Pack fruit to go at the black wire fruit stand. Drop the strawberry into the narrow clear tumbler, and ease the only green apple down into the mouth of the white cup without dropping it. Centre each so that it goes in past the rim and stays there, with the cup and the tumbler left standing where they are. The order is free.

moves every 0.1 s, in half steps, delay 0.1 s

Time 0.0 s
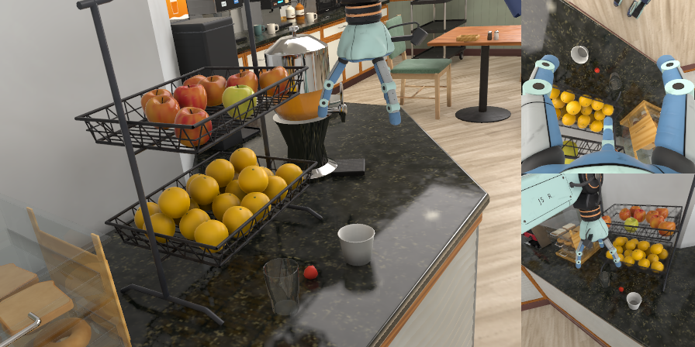C523 R538569473500600500437500422142t500418647i571541647m429541647e599527416

hold
R500492500
R500478500e501480498
R499468502e503462499
R496474502e504460498
Re501480498
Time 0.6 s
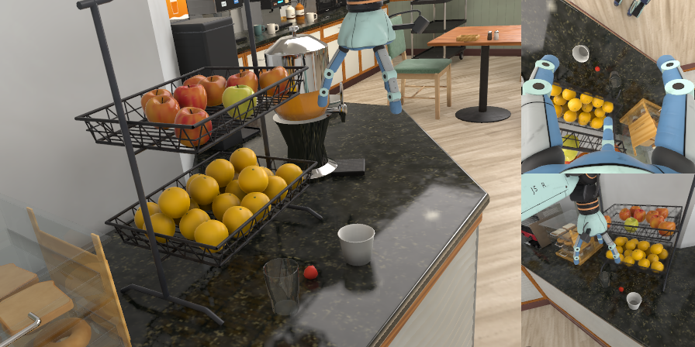C523 R538564473500600500437500422142t500418647i571541647m429541647e599524416

hold
R508500495
hold
hold
R475496518502504504500t500503500i497498500m503498500
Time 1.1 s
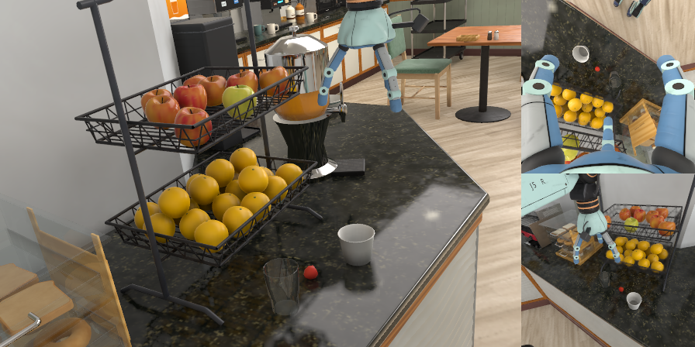C523 R538564473500600500437500422142t500418647i571541647m429541647e599521415

R457492532505510510500t500512500i490494500m510494500
R437488546508514514500i490494500m510494500
R422486558510516518500t500510499i491495499m509495499
R416488561511516521500t500507499i491495499m509495499
R416486561512518522500t500505500i490495500m510495500
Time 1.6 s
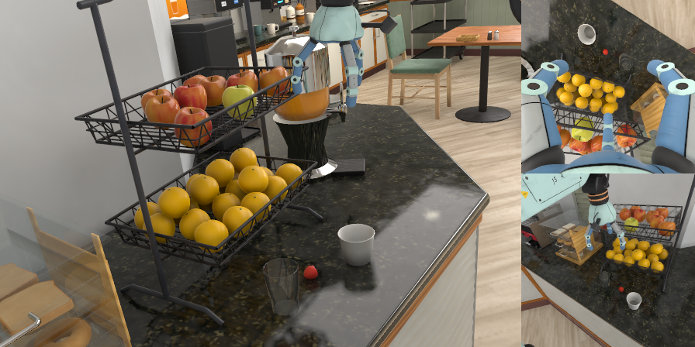C523 R523561485489599507429497430119t500432646i559534647m441534647e591523423

R416486561512518522500t500505500i490495500m510495500
R414486560511518521500t500506500i495497500m505497500
R414486560511518521500t500508500i496498500m504498500
R415486563512518522500t500501500
R418486560512516522500t500506500i486492499m514492499
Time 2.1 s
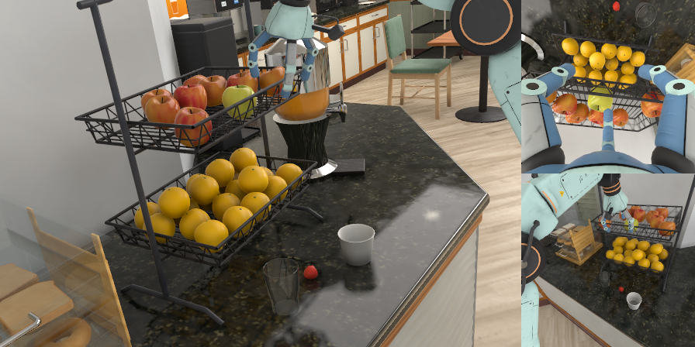C523 R499557502474594519419489442097t500442646i548528646m452528647e577530435

R423486556512516519500t500502500i499499500m501499500
R438490544509512515500t500506500i496497500m504497500
R456494529507508511500t500501500i506503500m494503500
R479496515503504507500
hold
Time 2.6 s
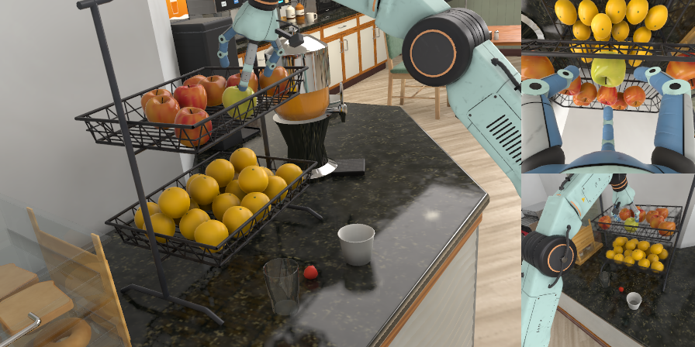C523 R483554514465589530415483451088t500446646i544526646m456526646e563542446

hold
hold
R493514503498502499500t500501500i499499500m501499500
R488530509498502496500t500509500i490494500m510494500
R485536512496500495500t500504500i497499500m503499500
